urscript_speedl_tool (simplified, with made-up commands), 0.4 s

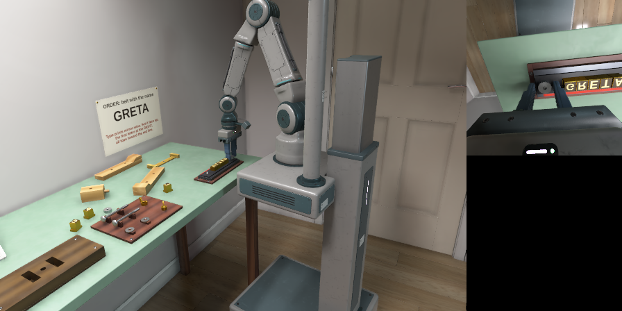R -30 507 1345, 0 100 1, -53 1 -85, 35. Base. Camera 545, -1 35 94, 100 4 0

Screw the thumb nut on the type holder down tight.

speedl(in_tool([-0.002, 0.000, 0.000, -0.01, 0.02, -0.01]), a=5)
rq_move(255)
set_base([0.000, 0.000, 0.000])
